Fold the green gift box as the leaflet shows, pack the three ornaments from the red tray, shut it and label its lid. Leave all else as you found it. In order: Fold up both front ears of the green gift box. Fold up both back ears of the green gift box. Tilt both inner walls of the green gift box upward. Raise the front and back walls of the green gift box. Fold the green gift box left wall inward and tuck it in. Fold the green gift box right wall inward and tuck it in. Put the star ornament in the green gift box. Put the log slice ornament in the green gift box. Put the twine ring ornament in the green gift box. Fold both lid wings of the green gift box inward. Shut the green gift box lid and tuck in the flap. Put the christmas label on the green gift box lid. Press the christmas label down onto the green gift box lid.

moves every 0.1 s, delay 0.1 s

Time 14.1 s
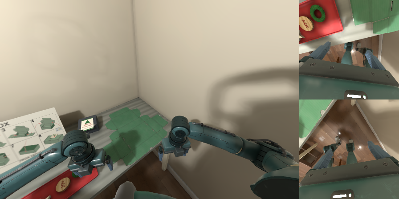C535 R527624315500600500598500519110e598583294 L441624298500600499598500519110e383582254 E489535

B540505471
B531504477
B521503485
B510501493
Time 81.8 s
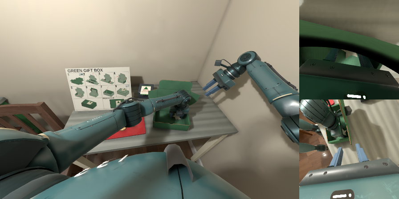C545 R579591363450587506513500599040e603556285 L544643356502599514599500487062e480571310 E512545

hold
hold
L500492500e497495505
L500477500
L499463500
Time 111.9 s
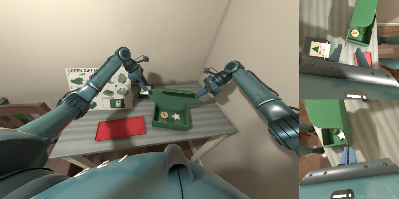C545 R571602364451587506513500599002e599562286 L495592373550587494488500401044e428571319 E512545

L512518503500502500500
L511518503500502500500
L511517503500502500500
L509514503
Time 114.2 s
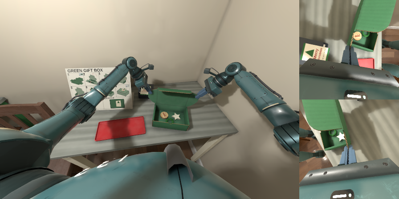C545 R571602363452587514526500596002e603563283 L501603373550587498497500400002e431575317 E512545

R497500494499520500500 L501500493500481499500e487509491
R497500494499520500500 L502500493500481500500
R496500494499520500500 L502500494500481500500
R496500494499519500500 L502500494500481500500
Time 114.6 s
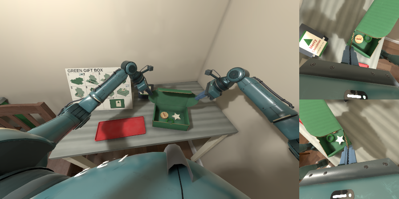C545 R570602361458586527553499585002e609567275 L502603370548587513525500403002e426579313 E512545

R495501495499519500500 L503500494500481500500
R495501495499520500500 L503501494499481500500
R495501495499520500500 L504501494499481499500
R495501496499519500500 L504501494500481500500
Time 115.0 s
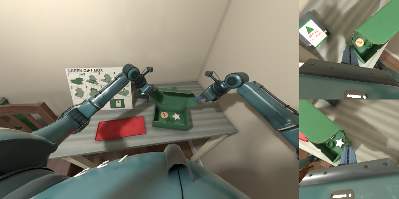C545 R568602359467586538575499566002e612569269 L503603368542587526552500414002e425583310 E512545

R495501496499519500500 L505501495500481500500
R494501496498519500500 L505501495499482499500
R494501497498519501500 L505501495499482499500
R494501498499519501500 L506501496499482500500
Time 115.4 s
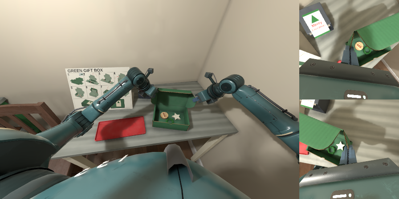C545 R565602357479586546591499542002e612571268 L505603365533586537574501432002e428586309 E512545

R493501498499519500500 L506501496499481500500
R493501498499520500500 L506502496499481499500
R493501498499520501500 L506502496499482499500
R493502498499519501500 L506503496500482499500
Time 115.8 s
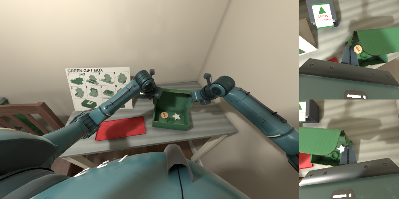C545 R562602356494586551599499513002e609573270 L507603364522586546590501456002e435588308 E512545

R493502498501518501500 L507504495502482498500
R493503497504518501500 L506505494504483498500
R493505495506517501500 L505506493506484497500
R493506494508515500500 L504508491508486496500
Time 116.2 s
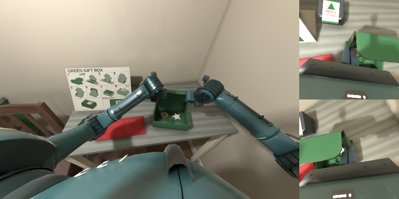C545 R559603355510582556599500483002e604578272 L510603361508582557599501484002e443592306 E512545

R494509491511511500500 L502511490512490496500
R495511489514507499500 L500513488515494496500
R497513488516503498500 L498516488516498496500
R498515488516499497500 L497517489516501496500
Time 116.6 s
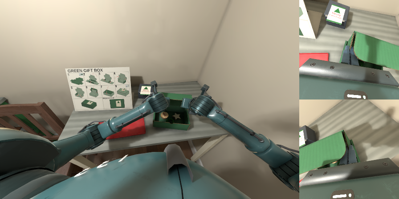C545 R557606351519569570596503471002e603583267 L510606357505568573600498494002e441596301 E512545

R499516489516498497500e509510473 L497518490516501496500
R500517490517498496500e506510474 L497520491516501497500
R500518491517498496500e502511476 L497520492516501497500
R500518492517499496500e499511477 L496521493516502497500
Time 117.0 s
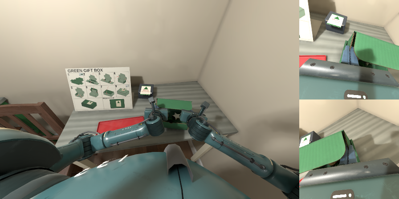C545 R556611346520546587597506475002e606589255 L509612352510544589600496491002e433602292 E512545

R501517494516499496500 L496520494514501498500
R501516495514499496500 L497519495512501498500
R501511497508500497500 L498514496507501499500
hold
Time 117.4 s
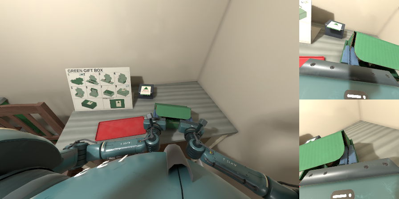C545 R556618342519521596598505479002e604594246 L509618349513520597599496488002e428604285 E512545

hold
L500500500500500500500
hold
hold
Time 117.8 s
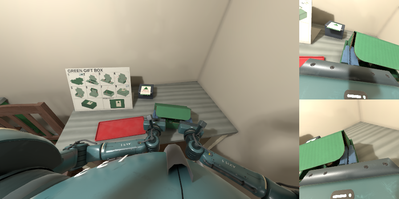C545 R556618342520522596598505479002e604594245 L509618349512520597599496488002e428604285 E512545

hold
L500500500500500500500
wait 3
L500500500500500500518
hold
hold
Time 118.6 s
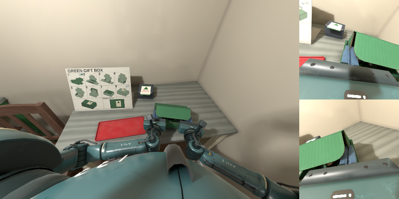C545 R556618342520522596598505479002e604594246 L509618349512520597599497489005e428605285 E512545

hold
R501502500
hold
hold
L499500493498501499500
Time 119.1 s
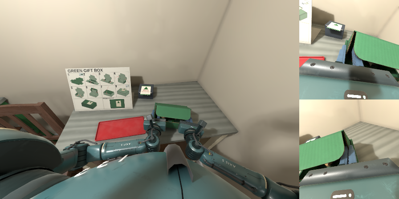C545 R556618342520522596598505479002e604594246 L509618349512520597599496488020e428605285 E512545

L496499481
L492496479501502501500
L489493485504504504500
L486490495508506507500
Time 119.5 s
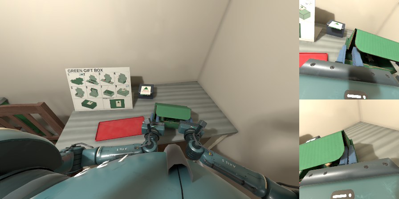C545 R556618342520522596598505479002e604594246 L506617342515521597599497486020e425605282 E512545

L483489502511508509500
L481488506513509510500e468481510
L481488507513510510500
L484488508513510510500
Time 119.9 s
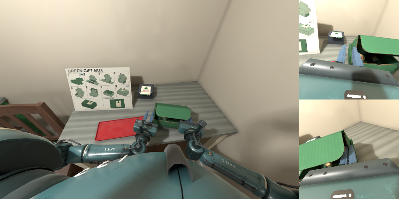C545 R556618342520522596598505479002e604594246 L498611343527505596595516473020e409597285 E512545

L488490508513510510500
L492492508513510510500
L495493507513510510500
L497494506513509510500
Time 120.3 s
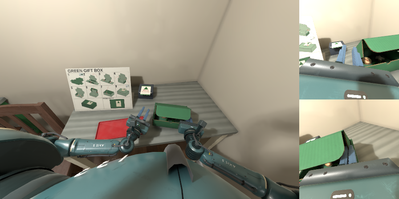C545 R556618342520522596598505479002e604594246 L494608346539494592588533465020e402591287 E512545

L498495506512509510500
L499495506512510510500
L499494507513510511500
L499495507513510511500
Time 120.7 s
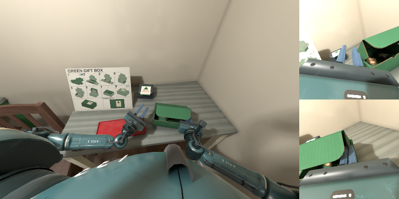C545 R556618342520522596598505479002e604594246 L493606348554484583576553461020e397585289 E512545

L499495507513510510500
L499496507513510510500
L500496507512509510500
L500496507512509510500
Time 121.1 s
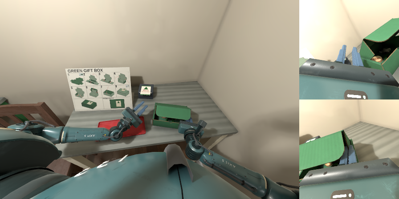C545 R556618342520522596598505479002e604594246 L493604352570479569558573464020e393578293 E512545

L500496506513510510500
L500497507513510510500
L500497507512509510500
L501497506512509510500
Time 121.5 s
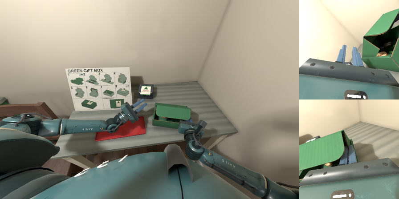C545 R556618342520522596598505479002e604594246 L493602355582478553541587472020e393572297 E512545

L502499506513510511500
L502499506513510510500
L503499507512510510540
L504500507512510510540
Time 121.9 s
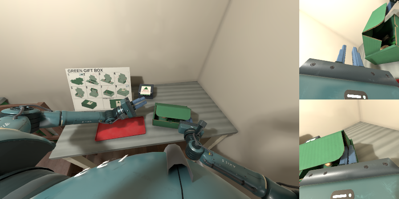C545 R556618342520522596598505479002e604594246 L493602357591482538526595483020e393568301 E512545

L505501508513510510540
L506501508513510510540
L507502508513509511540
L508503507512509511540e514485518
